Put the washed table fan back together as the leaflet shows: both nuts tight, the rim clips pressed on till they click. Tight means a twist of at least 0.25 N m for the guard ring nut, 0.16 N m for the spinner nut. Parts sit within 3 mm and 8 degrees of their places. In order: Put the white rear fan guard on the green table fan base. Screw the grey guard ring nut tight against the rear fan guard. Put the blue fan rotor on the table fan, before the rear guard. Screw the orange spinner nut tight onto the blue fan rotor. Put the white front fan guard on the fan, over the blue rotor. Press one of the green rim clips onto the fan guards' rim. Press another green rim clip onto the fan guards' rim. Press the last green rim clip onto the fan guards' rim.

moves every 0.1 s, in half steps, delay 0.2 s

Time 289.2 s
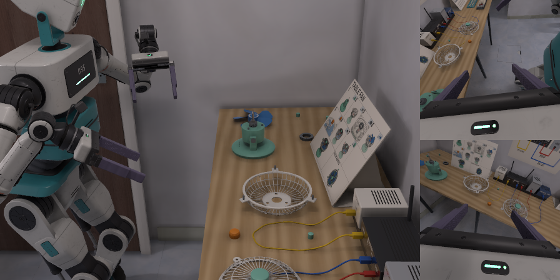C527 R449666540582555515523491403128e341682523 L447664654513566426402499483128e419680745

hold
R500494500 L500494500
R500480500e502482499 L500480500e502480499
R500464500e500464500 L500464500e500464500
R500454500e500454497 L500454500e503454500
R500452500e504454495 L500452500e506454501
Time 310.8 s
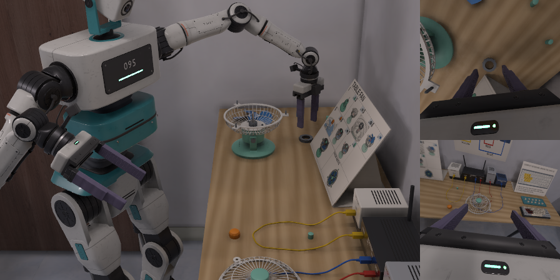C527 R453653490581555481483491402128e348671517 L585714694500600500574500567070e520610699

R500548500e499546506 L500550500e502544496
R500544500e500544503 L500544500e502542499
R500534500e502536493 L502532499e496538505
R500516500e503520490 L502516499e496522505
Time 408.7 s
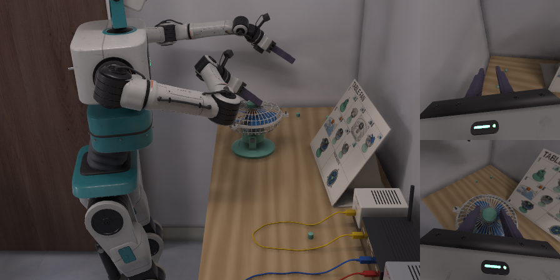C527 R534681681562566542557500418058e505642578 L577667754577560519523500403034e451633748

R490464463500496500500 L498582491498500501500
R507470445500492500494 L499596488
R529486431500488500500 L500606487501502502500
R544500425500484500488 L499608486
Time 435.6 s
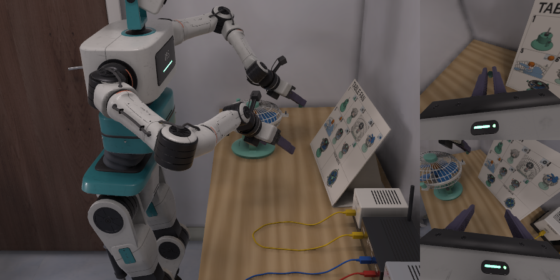C527 R547685599550566556574500433090e478629496 L577688692567562540552499414015e507616729

L449464438501502502500
L460474453501502502500e525488467
L473484467
L488492484
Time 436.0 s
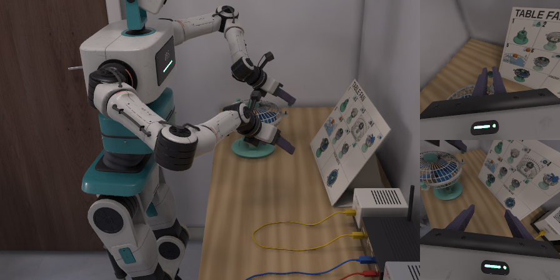C527 R547685599550566556574500433090e478629496 L566681679568562539550500413015e512614723

L496498495
hold
hold
L497518500
L496532501
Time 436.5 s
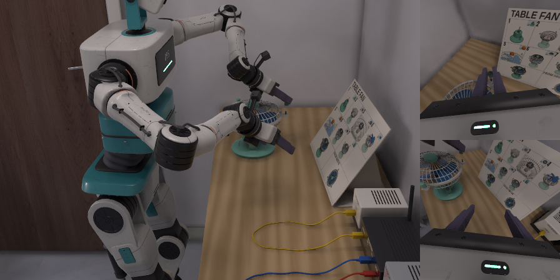C527 R547685599550566556574500433090e478629496 L564679676568562539550500413015e513614721

L498530501
L498520501500502500500
L498518501
L500518500
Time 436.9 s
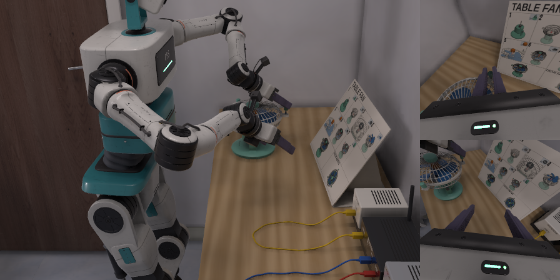C527 R547685599550566555574500433090e478629496 L564685677568562539549500413015e514617721

L500518500
L500516500
hold
L499506498
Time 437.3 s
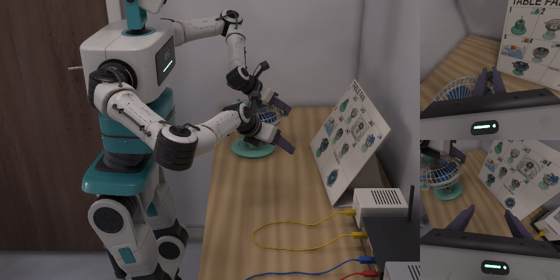C527 R547685599550566556574500433090e478629496 L564689677568562539549500413015e514619720

hold
hold
L500500500500500500500
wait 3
L500500500500500500515
L500500500500500500509
hold
hold
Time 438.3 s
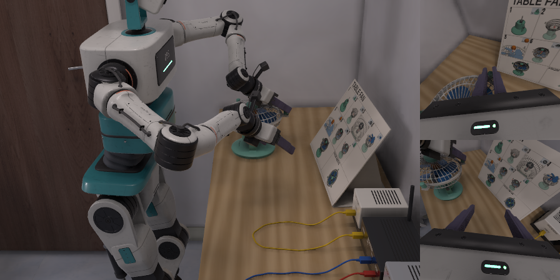C527 R547685599550566556574500433090e478629496 L564689677568562539549500413015e514619720

hold
hold
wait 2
L492488489498500501500
L486474478498502501509
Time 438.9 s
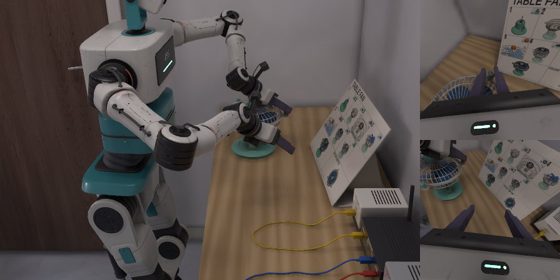C527 R547685599550566555574500433090e478629496 L564689677568562539549500413024e514619720

L500462470500508500500
L521460467501514502526
L544460465500522503500
L563462464498530501540
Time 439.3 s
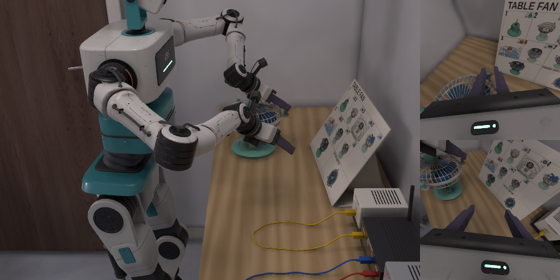C527 R547685599550566556574500433090e478629496 L563682672570562536546500411024e515615719

L574462462498532501525e488468514
L580464461500534500519
L579468459500532500500
L573470464498530501507
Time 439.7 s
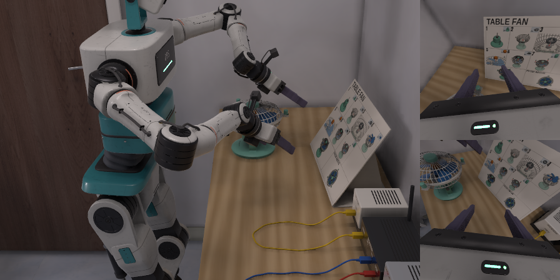C527 R547685599550566555574500433090e478629496 L578674664575563520525500403077e513609721

L557476470498524501500
L539482479498516501500
L520492487500510500500
hold
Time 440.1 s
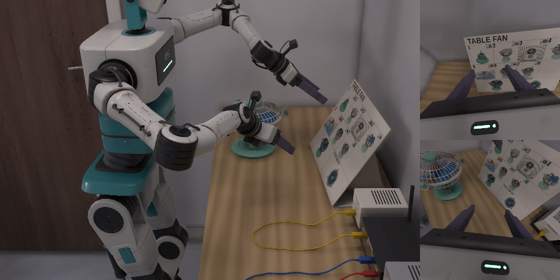C527 R547685599550566555574500433090e478629496 L592668657576564505506500400090e513608721

hold
hold
hold
hold
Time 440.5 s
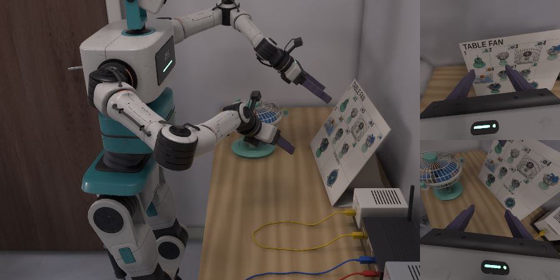C527 R547685599550566556574500433090e478629496 L594667656577564502503500400090e513608721

hold
hold
hold
hold
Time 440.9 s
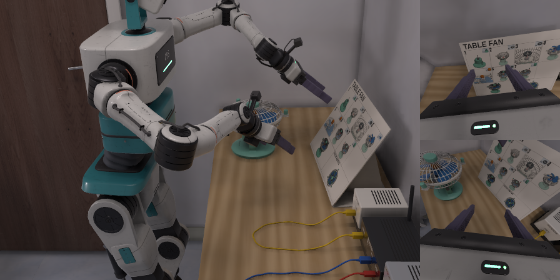C527 R547685599550566556574500433090e478629496 L594668656577564502503500400090e513608721

hold
hold
hold
hold
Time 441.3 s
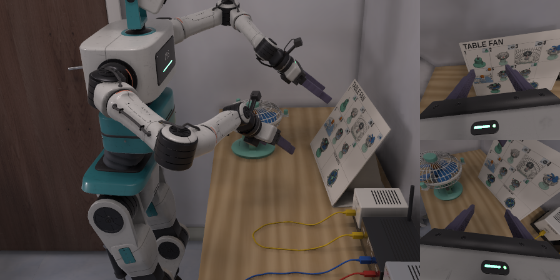C527 R547685599550566556574500433090e478629496 L593668656577564502503500400090e513608721

done
